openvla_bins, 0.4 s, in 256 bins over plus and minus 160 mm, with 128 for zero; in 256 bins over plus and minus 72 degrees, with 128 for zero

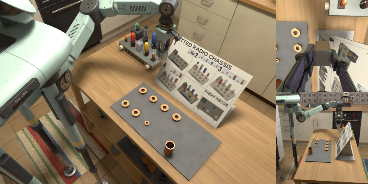R 127 -199 1045, 0 63 77, 72 -54 44, 33. Base. Camera 908, 0 -63 -77

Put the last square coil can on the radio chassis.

111 76 177 128 129 129 47 128 128 128
